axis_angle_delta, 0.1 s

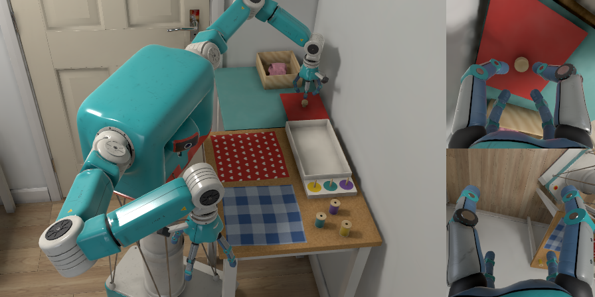R 363 -385 330, 0 0 -100, 0 100 0, 126, tips 0 -73 123, 72 0 123, 0 72 123, -72 0 123. L 313 655 84, -1 0 -100, 20 -98 -1, 48, tips 0 31 123, 31 0 123, 0 -31 123, -30 0 123. Base. Camera 673 -1021 1282, -29 68 -67, 91 41 3

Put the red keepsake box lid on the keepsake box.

right position: 0.0 0.0 0.0; thumb: 0.0 0.0 0.0; index: 0.0 0.0 0.0; middle: 0.0 0.0 0.0; ring: 0.0 0.0 0.0
left position: 0.0 0.0 -2.0; index: 0.0 0.0 0.0; middle: 0.0 0.0 0.0; ring: 0.0 0.0 0.0
base: 0.0 0.0 0.0
